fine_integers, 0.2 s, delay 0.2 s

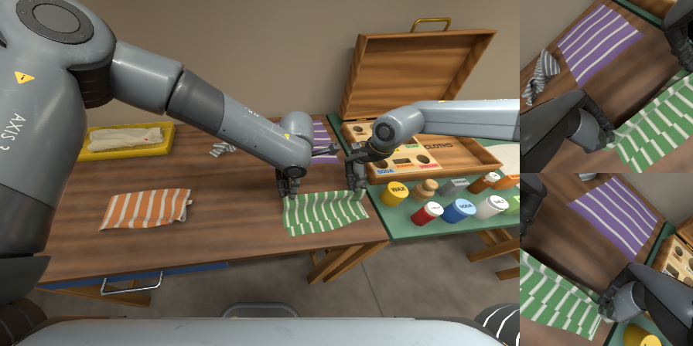R 465 -286 912, -51 -7 -86, 85 10 -51, 0, tips 15 39 124, 24 49 124, 6 50 124, -13 47 121. L 439 -94 918, -51 -6 -86, -85 -10 51, 0, tips 16 -37 123, 24 -50 125, 6 -49 124, -13 -47 121. Base. Head 0 52. Camera 125 0 1414, 62 0 -79, 0 -100 0
46454,-28579,91222,-18084,-20508,5774,0,1548,3854,12358,2366,4921,12446,560,5041,12402,-1261,4747,12071,43859,-9362,91803,20090,-17921,-4909,0,1605,-3701,12323,2371,-4988,12472,560,-4895,12419,-1261,-4748,12086,0,0,0,22,9075

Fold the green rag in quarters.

44054,-28985,94143,-17910,-20307,5999,0,2108,6835,10966,2183,3223,11617,560,4216,11977,-1308,4789,12044,41154,-9613,94898,19917,-17732,-5170,0,2008,-6524,11117,2274,-3217,11678,560,-4097,11989,-1239,-4705,12068,10,0,4,44,9065
